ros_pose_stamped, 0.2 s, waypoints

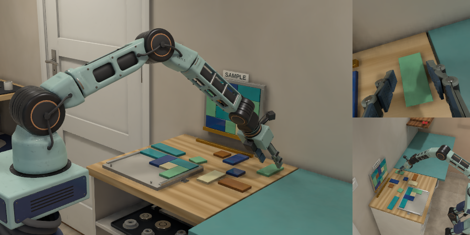R 794 -215 47, 66 -2 -75, -4 -100 -1, 58. Base. Camera -573 -982 640, 72 63 -28, 66 -75 2
pose: {position: {x: 0.7936, y: -0.2147, z: 0.0473}, orientation: {x: 0.935, y: -0.020, z: 0.354, w: 0.003}}
gripper: {position: 0.0577}
base: {forward: 0.0000, left: 0.0000, turn_left: 0.000}

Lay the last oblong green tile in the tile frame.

pose: {position: {x: 0.7942, y: -0.2139, z: 0.0481}, orientation: {x: 0.935, y: -0.021, z: 0.354, w: 0.005}}
base: {forward: 0.0001, left: -0.0003, turn_left: 0.000}
